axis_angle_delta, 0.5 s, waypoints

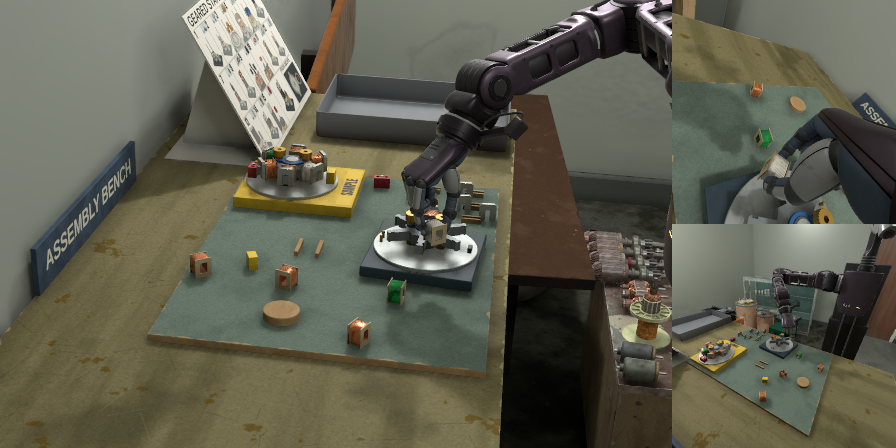R 401 -214 95, -11 13 -99, 75 67 0, 10, tips 13 23 104, 13 54 105, 6 37 53, -8 34 48, -18 34 43. Base. Camera 245 1136 734, 19 -88 -43, -97 -22 3

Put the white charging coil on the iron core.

position: -4.6 -2.1 -2.3; rotation: 0.02 0.02 1.00 16.0; gripper: 0.0; thumb: 0.1 1.4 -0.4; index: 0.2 -1.4 -0.4; middle: 0.0 0.0 0.0; ring: 0.0 0.0 0.0; little: 0.0 0.0 0.0
base: 0.0 0.0 0.0
